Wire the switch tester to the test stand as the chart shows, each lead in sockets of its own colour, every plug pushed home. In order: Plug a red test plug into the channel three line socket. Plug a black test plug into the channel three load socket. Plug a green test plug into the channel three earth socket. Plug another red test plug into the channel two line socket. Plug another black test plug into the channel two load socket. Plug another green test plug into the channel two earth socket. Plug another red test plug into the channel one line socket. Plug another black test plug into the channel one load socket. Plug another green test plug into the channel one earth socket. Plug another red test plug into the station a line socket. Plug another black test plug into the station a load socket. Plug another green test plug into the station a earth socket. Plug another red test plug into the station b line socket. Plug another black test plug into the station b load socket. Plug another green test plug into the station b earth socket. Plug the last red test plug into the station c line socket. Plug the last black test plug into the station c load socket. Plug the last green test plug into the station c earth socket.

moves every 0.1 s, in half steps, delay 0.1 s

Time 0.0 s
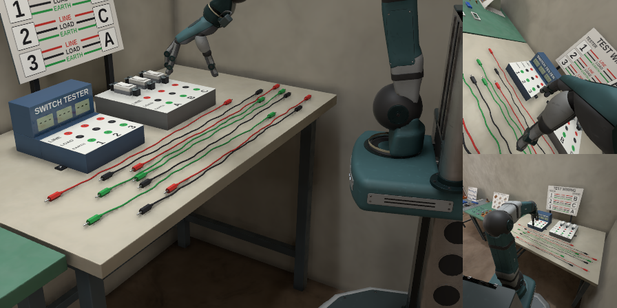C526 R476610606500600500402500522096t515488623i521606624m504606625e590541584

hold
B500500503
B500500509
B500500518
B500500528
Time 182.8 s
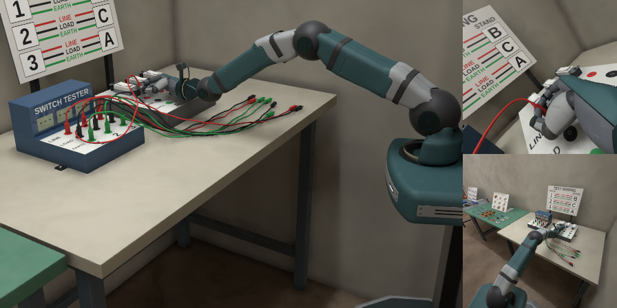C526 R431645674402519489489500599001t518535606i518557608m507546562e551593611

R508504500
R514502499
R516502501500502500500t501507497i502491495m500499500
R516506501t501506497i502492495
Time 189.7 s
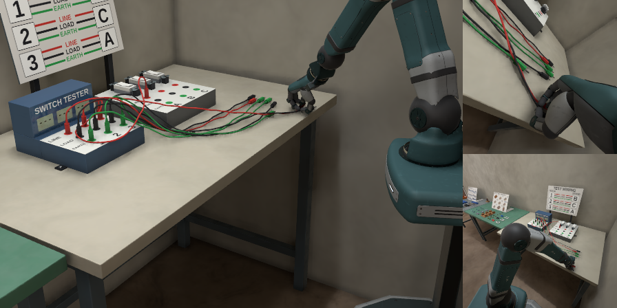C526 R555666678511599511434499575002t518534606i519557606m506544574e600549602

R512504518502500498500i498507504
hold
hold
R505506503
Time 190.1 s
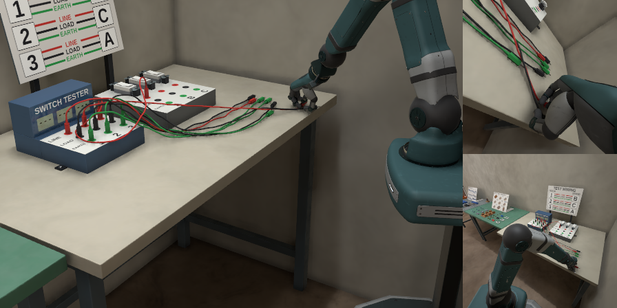C526 R556666681512598512434499575005t518533606i518562607m506544574e601549603

Ri499504503
hold
hold
Ri499503503
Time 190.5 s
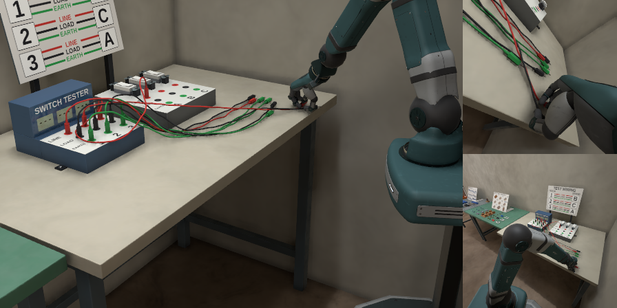C526 R557666681512598512434499575005t518533607i518562608m506544574e601549603

hold
Rt500499500i499505503
R502504500t499491500i497514502
R498500498i497516501
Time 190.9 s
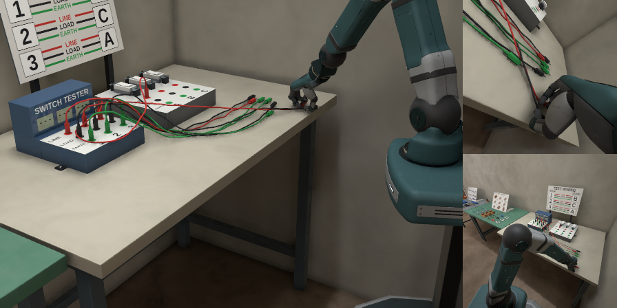C526 R557666681512598512434499575006t518532607i518562608m506544574e601549603

R496494501i497515500
R498486500
R516478499496506501500i500499499
R538476495493516504500i501494499
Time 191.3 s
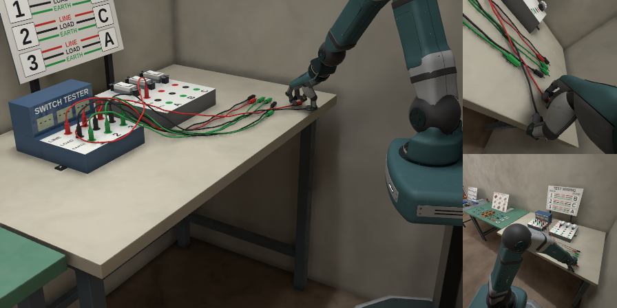C526 R557664681512599511434500575022t517524607i516579609m506544574e602548601

R536484495495516505500i501493499
R518494498i501495499
hold
R502500502
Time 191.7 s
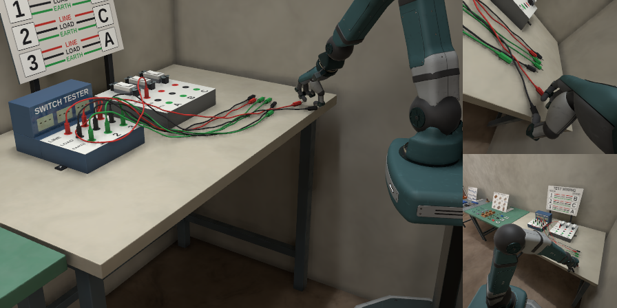C526 R562661680511599507441500581019t517523607i517572607m506544574e604547598

hold
hold
R500500502495510505500
R501500504492520512500
R503500506493524516500
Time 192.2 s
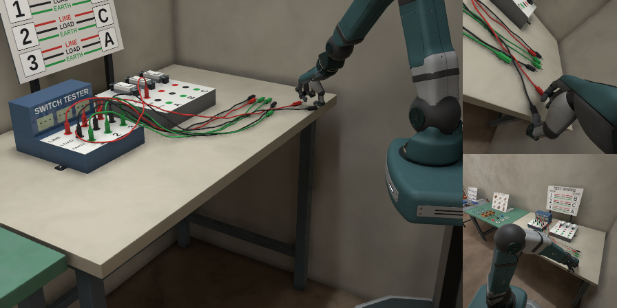C526 R562661680508600505445501583019t517524607i517571607m506544574e605547599

R503500504495524515500
R503504504493522514500
R503506504493522514500
R503504504498514509500
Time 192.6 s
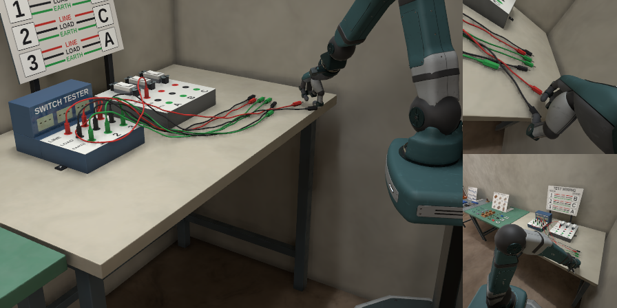C526 R562662681498600499461500592019t517524607i517571607m506544574e605547600

hold
R500500500500500500500
hold
R500502500t500503500i500495500
R498510498
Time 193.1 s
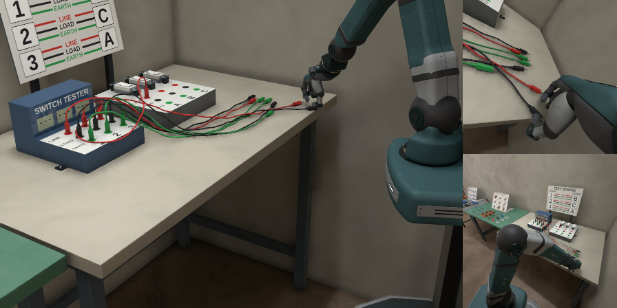C526 R562662681495600498464500593019t517524607i517571607m506544574e605547600

R498522498
R498528498t501502500i501495501
R500526498t501502500i501495500
R500514500t501502500i501495500
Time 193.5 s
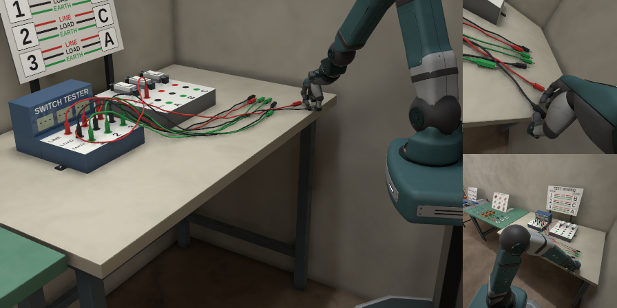C526 R562667681495600498464500593012t517527607i518565608m506544574e603549603

Rt500503500i500495500
Rt500503500i500496500
Rt500504500i500496500
R502506498t500504500i500496500
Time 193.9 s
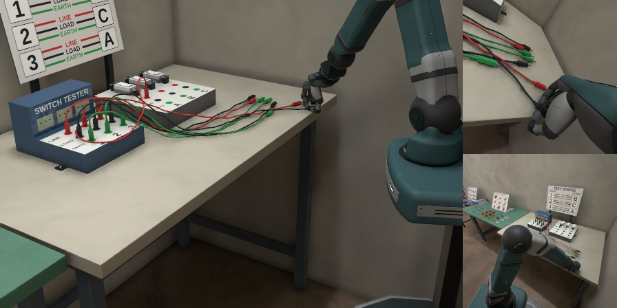C526 R562667681495600499464499593006t517530606i518560607m506544574e603549603

Ri500496501
Rt500501499i500499499
Rt501505497i501494497m500500497
Rt501510495i502491494
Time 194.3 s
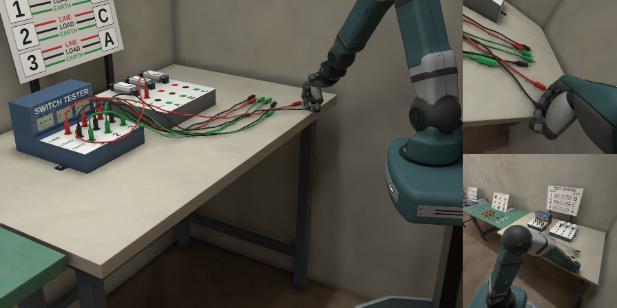C526 R562667681495600499464499593004t517532606i518558607m506544574e603549603

Rt501511495i502490495m500500497
R497500494t501512495i502489494m500500497
R481480477500494500500t502513494i503487493m500500497
R465456458500490502500t502513493m500500497
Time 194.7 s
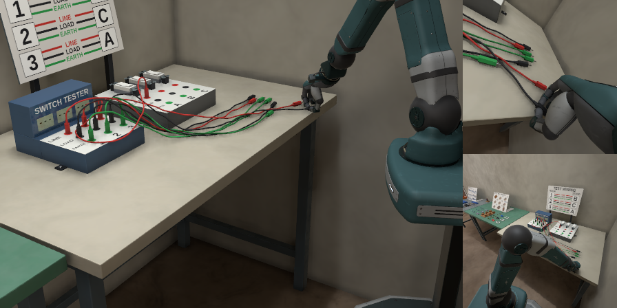C526 R561667680495600498464500593001t517535605i519557606m506544570e603548601

R451442446501488504500t502516492i503484491m500500497
R438438443501486506500m500500497
R428440447502486508500
R423442450500488510500i503484489m500500497
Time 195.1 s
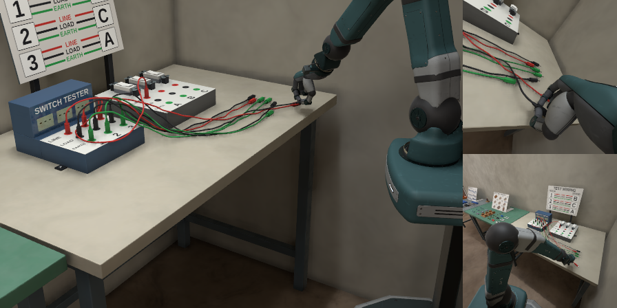C526 R550654669492600499455497589000t518535606i519556608m506544566e606544589

R417446453498490513500
R414450456498490513500
R410454457499492515500m500501498
R407456461500494518500
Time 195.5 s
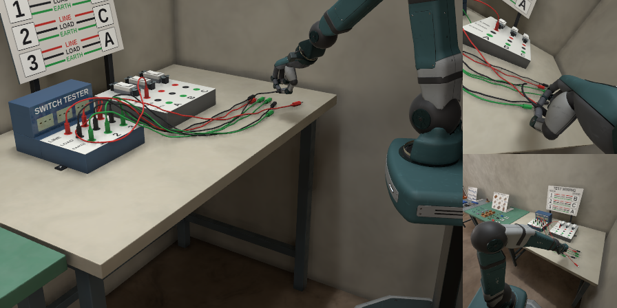C526 R532643659483599498449493586000t518535606i519556608m506544564e607543583

R405458464498496519500
R404462466496498519500
R402464470496498521500
R401466475494500524500
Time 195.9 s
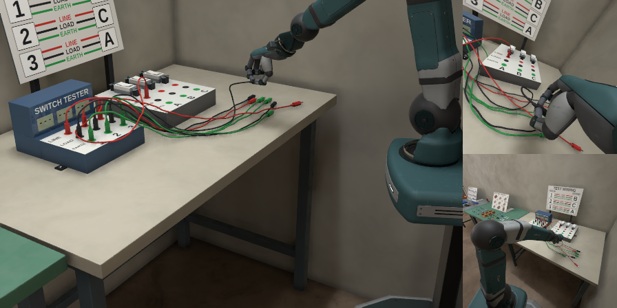C526 R512634652470595496448487584000t518535606i519556608m506545562e602543584

R402468477493502526500
R400474481491504526500
R399476485491506528500
R398478489490506531500
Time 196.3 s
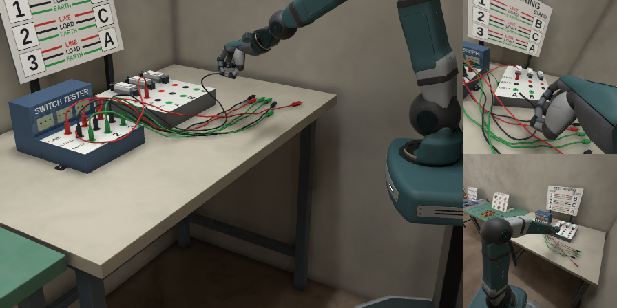C526 R490627648453588491452483586000t518535606i519556608m506545562e594546587

R401482495488508531500
R402488499486510531500
R407494506484510534500
R414498511484510534500
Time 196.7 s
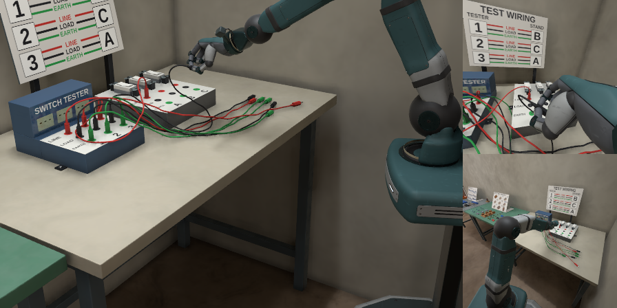C526 R467623647434574487461482591000t518535606i519556608m506545562e582552591

R423504515484510534500
R432510519482510532500
R440516526482512532500
R447520533482512532500
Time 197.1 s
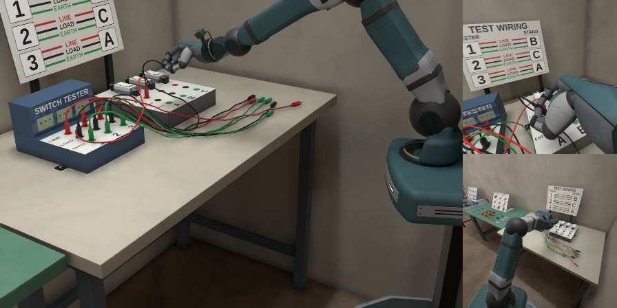C526 R450623651418554484472487595000t518535606i519556608m506545562e570561596

R457528539482512532500
R468536543484512532500
R481550551484512532500
R492562554483512530500i504483488
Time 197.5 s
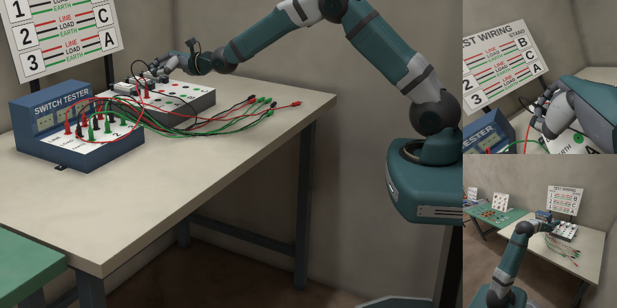C526 R441629659406532485483494598000t518535606i519556608m506545562e560573603

R503566544488510523500
R508558531493506514500
R507534517
R505512507498502502500
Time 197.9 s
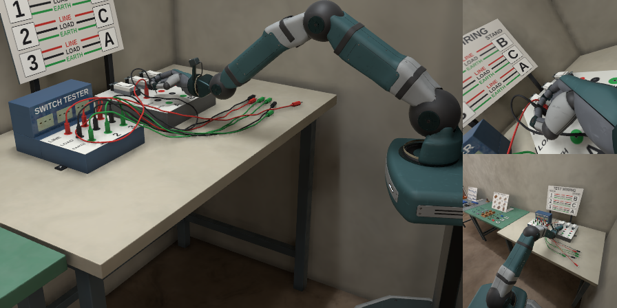C526 R441641667402517489489500599000t518535606i518556608m506545562e556582608

hold
hold
R494508503
R493514505
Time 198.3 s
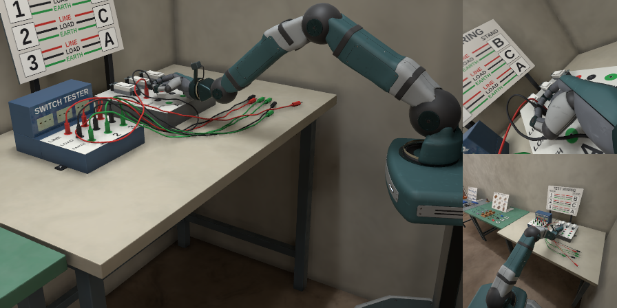C526 R441642667402516489489501599000t518535606i518556608m506545562e555583609

R496516503
R502510502
R502508502
R502508502
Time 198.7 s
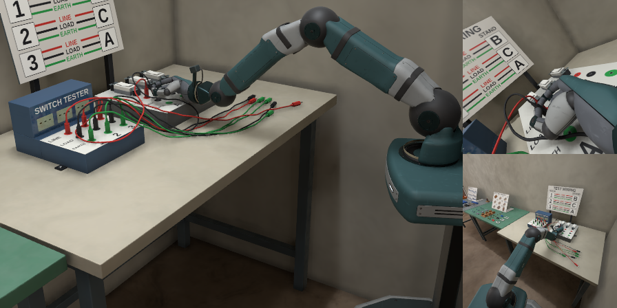C526 R440645668402516489489501599000t518535606i518556608m506545562e555585609

R508506500
R514504499
R516506501
R517510503500502498500
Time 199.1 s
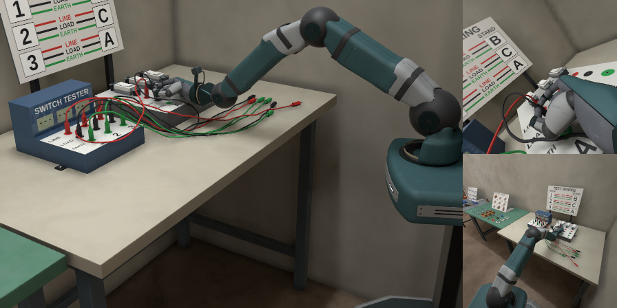C526 R442645668402516490490500599001t518535606i518556608m506545562e555584609

R513508502
hold
R504506499500500500500
hold
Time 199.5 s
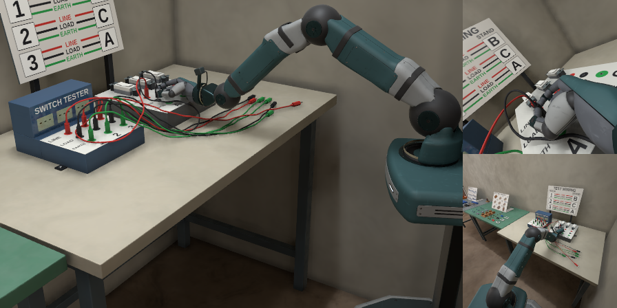C526 R444646668402516490490500600001t519535606i518556608m506545562e555583609

hold
Ri504483486
R502506500499500496500t501517491i505482486
R504512499502500487500t501517490i505481485
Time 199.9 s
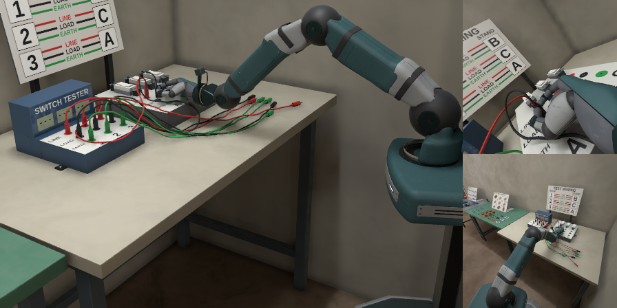C526 R444646668402516490490500600001t519535606i519556608m506545562e556583609

R504518499502498479500t501518490
R504520499503498475500
R504524497502496477500
R504528497501498484500
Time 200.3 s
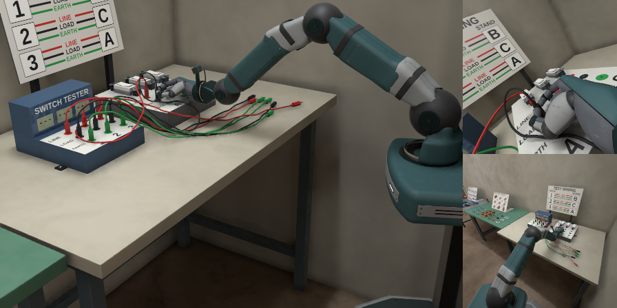C526 R444648668405529490489499599001t520534607i519556608m506545562e557581609

R502530498
R502522498
R502522498t500519488i504482488
hold
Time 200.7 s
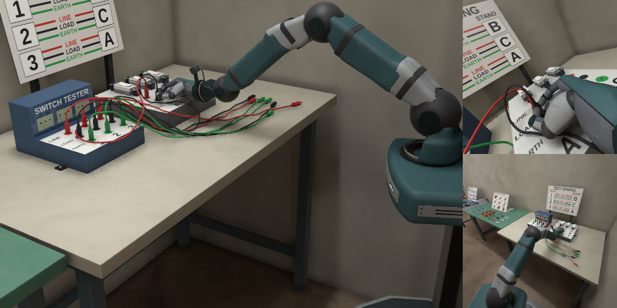C526 R444649668406533489488498599001t521535606i519556608m506545562e557581609

R502522498
R502520498t499515491i503486491
R500510500t499505498i501495498
R500500502t500499500i500501500
R500498502t500496500i500503500
Rt500495500i499505500
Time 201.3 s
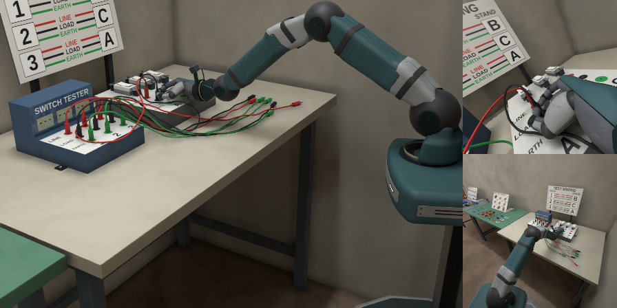C526 R444649668407534489488499599003t521533607i519557608m506545562e557581609

R503498504t497488499i498515499m500499505
R511494504500502500500t496489501i498512500m500499506
R525488503t497494501m500501507
R537482503500504500500t498500500m500500506
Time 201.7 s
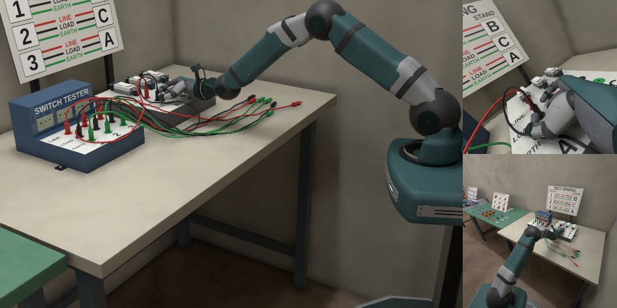C526 R447648669407534490489499599021t518521607i517571608m506544568e559579609

R558468503506502491500m500500505
R574460502513500481500m500499504
R576464501515498475500
R571478500517496470500
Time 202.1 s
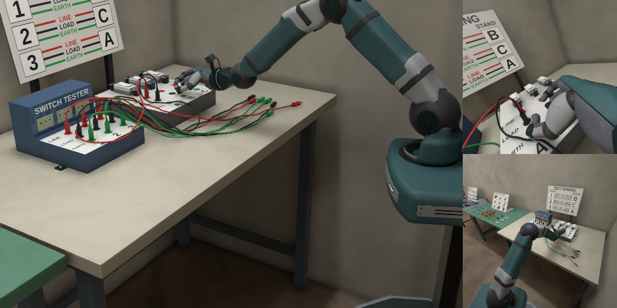C526 R462641670411545494489493599019t517523606i517571608m506544574e569566606

R567488499518494468500
R565490497519492470500
R563494498516492468500
R561496500516492468500
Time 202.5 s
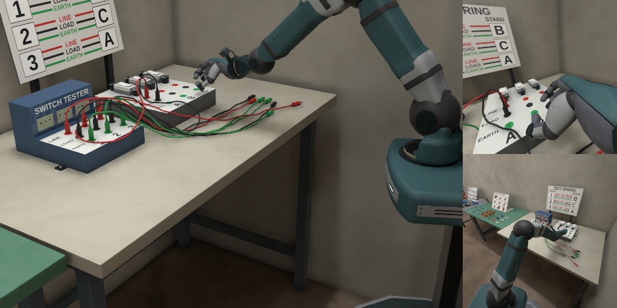C526 R477640670424565497482483597019t517523606i517571608m506544574e578558602

R559498499516490468500
R559500499514490469500
R559502501512490469500
R559506501512488469500
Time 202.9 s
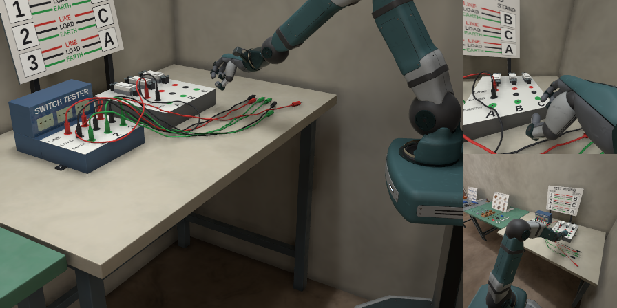C526 R491640669441581500470478593019t517523606i517571608m506544574e586552598

R557508499512486469500
R557508499512486469500
R557510501512486469500
R557512501510484469500
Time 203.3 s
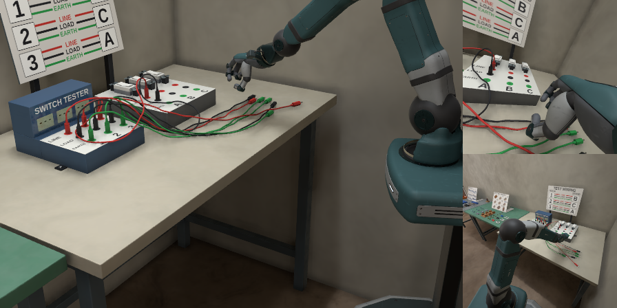C526 R504642669462592504455478586019t517523606i517571608m506544574e592549596

R557514499508484468500
R559516499508484470500
R559520501508482470500
R557524501506482470500
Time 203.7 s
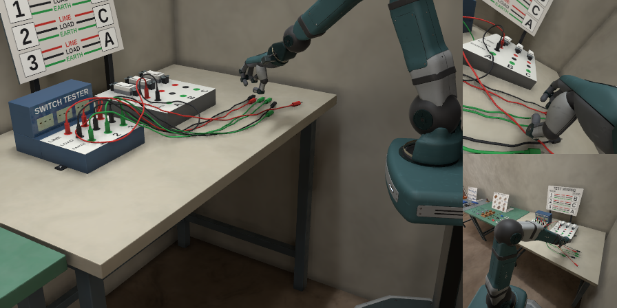C526 R518647669483598507440484578019t517523606i517571608m506544574e596547594

R557528501506480470500
R557538499506480470500
R549552501503482475500
R539558501502486481500
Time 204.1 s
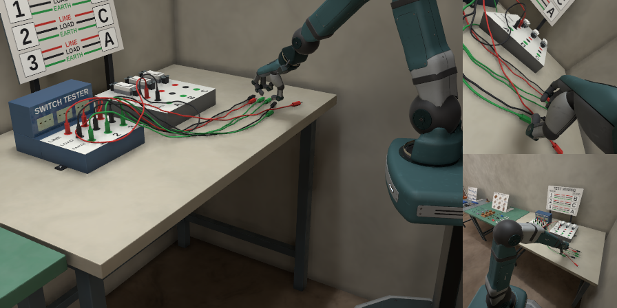C526 R530655669503599510427495568019t517523606i517571608m506544574e597547595

R523538502
R509512502499498496500
R502500502
R500500500500500500500
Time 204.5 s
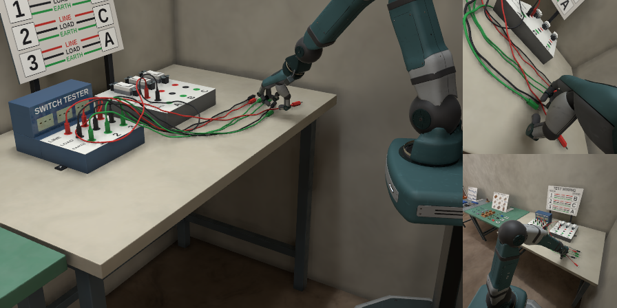C526 R533660669507599510424499565019t517523606i517571608m506544574e596548597

hold
hold
R486512503498502502500t500505500i501495500
R474526503496504503500
R478528502496502503500i500495500
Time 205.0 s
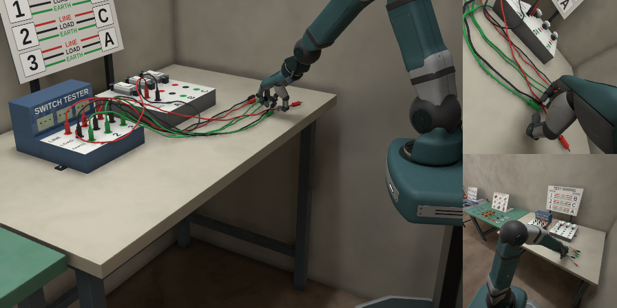C526 R531663669506599509425499566014t517526606i517567608m506544574e593550600

R492520500i500496500
R500510498t500501500
R502506500t500501500
R506502497
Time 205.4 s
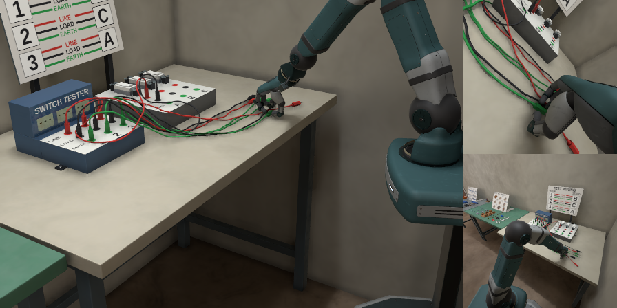C526 R530666669505599508425498567010t517529606i518564608m506543574e592551601

R511500494500502500500t501501499i501496498
R509500494t500502500i500499500
R504500497500500500500t500502499i500497499
Rt500501501i500501501
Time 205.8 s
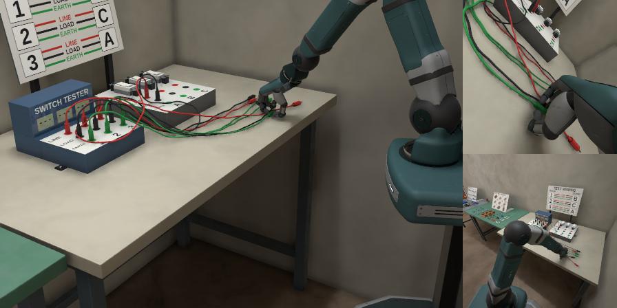C526 R531666668505600508426498567008t517530606i518562608m506543574e592551601

Ri500501500
hold
hold
R500508500t500505500i500495500
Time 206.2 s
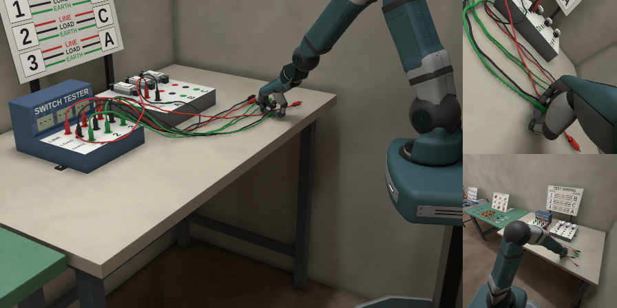C526 R531666668505600508426498567008t518531607i518563608m506544574e592551601

R500512500
R500510500
Ri500501500
R504510497t500500498i500498499
Rt500501498i500497499m500500498
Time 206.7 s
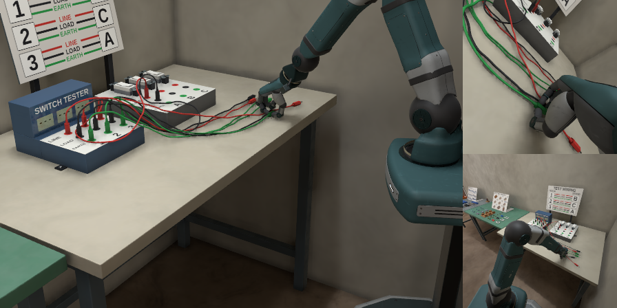C526 R531666669505599509426498567002t517535607i518561607m506543574e592551601

hold
Rm500500497
hold
Rt501502499i501496499m500500498
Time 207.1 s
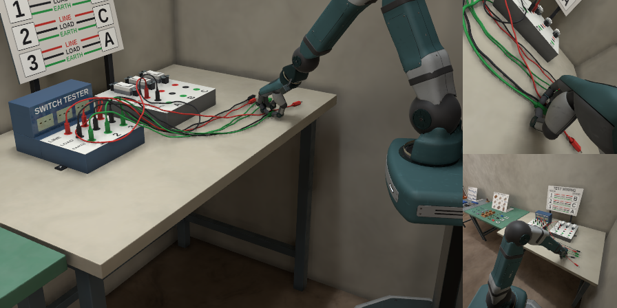C526 R531667669505599509426498567002t517535605i518560606m506544571e592551601

Rm500500498
Rt501503499i501495499m500500498
Rm500500498
Rt500504498i501494499
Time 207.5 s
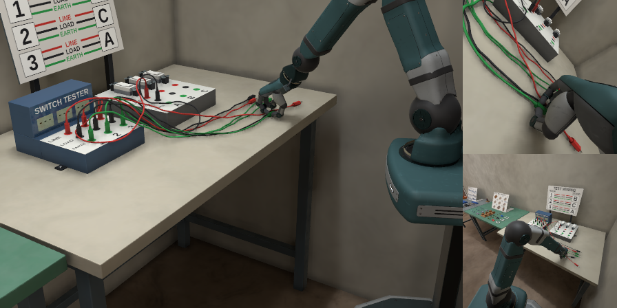C526 R531667669505599509426498567001t518535605i519560606m506544569e592551601

Rt500505498m500500498
R501506496i501493498
R488484480498496500500t500506497i501492497
R470456463498492502500t500507497
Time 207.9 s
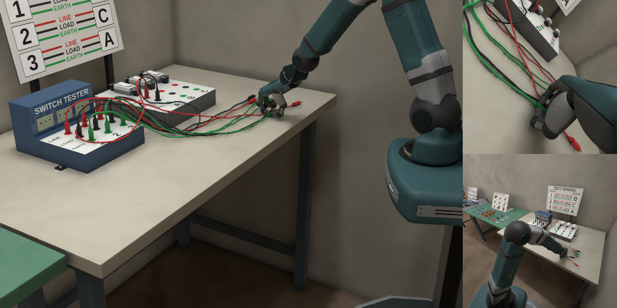C526 R530665667505600508425498566000t518536605i519559607m506544567e592550600

R451434457499494506500t501508496i502491496
R439428459498496513500t501509496
R428430463497502517500i502490495
R422434466494506522500t501510495i501489494
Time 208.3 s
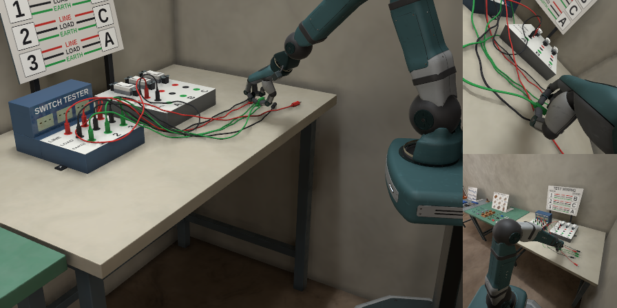C526 R517650658496600507424492565000t518536606i520558608m506544567e595547591

R417440471492510524500
R412446477491512528500t501512494i502488493m500501499
R413454482490514531500
R418460486488516533500
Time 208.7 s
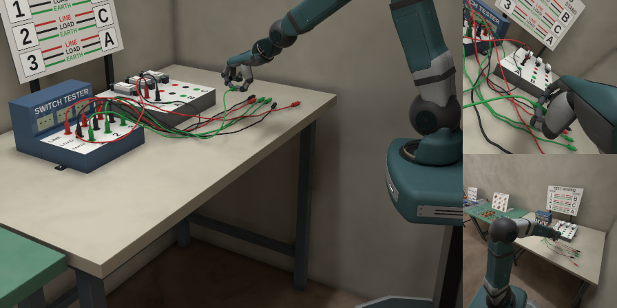C526 R498638654476597502433482572000t518536606i524558608m506544566e593547590

R422468489486516533500t501514492i497487492m500500499
R427472494486516531500
R433478499486514531500t503515491m500500499
R437482500486514531500t503516490i496487491m500500499
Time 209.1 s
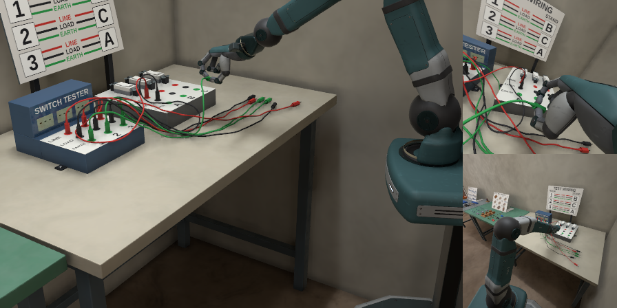C526 R481631652454588496447476581000t517536606i525557608m506544565e587549591

R442488503484514532500
R446490505482514532500i497486491m500500499
R448494506481514530500t504517489i499485490
R453496507483512530500
